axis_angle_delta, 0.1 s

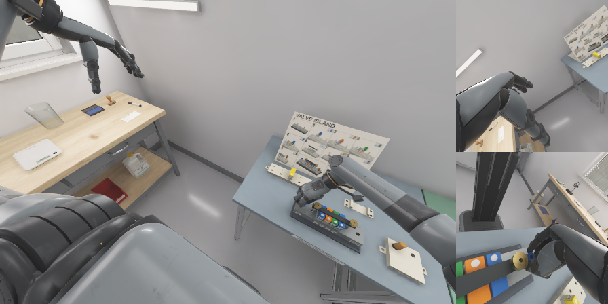R 543 -103 74, 0 0 -100, -63 77 0, 15, tips 16 32 123, 25 64 124, 6 61 123, -13 41 64. L 329 508 553, 0 0 -100, -100 0 0, 96, tips 17 13 122, 29 -106 123, 6 -107 125, -18 -107 121. Base. Camera 118 40 720, 58 35 -73, 51 -86 0

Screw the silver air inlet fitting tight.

right position: 0.0 0.1 -0.1; rotation: 0.00 -0.02 1.00 22.1; gripper: 1.7; thumb: 0.1 -0.1 0.0; index: 0.0 0.2 0.0; middle: 0.0 0.1 0.0; ring: 0.0 0.0 0.0
left position: 0.0 0.1 0.0
base: 0.0 0.0 0.0
